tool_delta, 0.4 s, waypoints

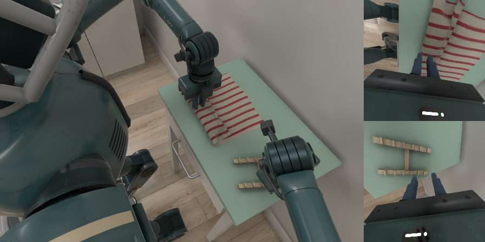R 245 510 178, 39 90 19, 81 -43 41, 36. L 47 538 415, 2 100 0, 90 -2 44, 13. Base. Camera 705, -1 84 55, 100 1 0

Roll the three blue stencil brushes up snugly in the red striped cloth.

R500500500 L500519525501501501491 B500500500
